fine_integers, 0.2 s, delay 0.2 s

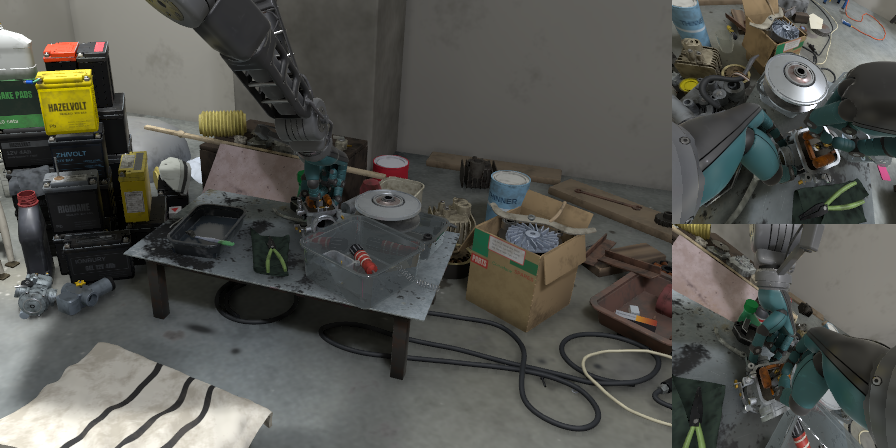R 489 15 100, 0 1 -100, 50 87 1, 0, tips 17 37 106, 19 52 108, 7 45 63, -10 43 55. L 478 63 58, -28 -70 -66, -89 -8 46, 18, tips 14 -23 124, 15 -67 125, 6 -44 68, -10 -41 61. Base. Camera 459 -1126 639, 4 89 -46, 100 -4 2
48934,1470,9993,8109,30350,164,0,1745,3726,10612,1904,5249,10759,656,4467,6269,-1024,4340,5544,47834,6298,5836,18395,-13966,2745,1816,1418,-2257,12408,1544,-6740,12466,615,-4406,6848,-995,-4139,6100,0,0,0

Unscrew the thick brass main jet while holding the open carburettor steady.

48657,1378,9290,5973,30825,68,11,2002,5663,9378,2271,3465,9545,656,4473,6266,-1022,4343,5536,47701,6465,5781,18399,-13972,2750,284,1441,-2771,12327,1614,-6472,12403,609,-4416,6851,-993,-4141,6091,-1,3,0
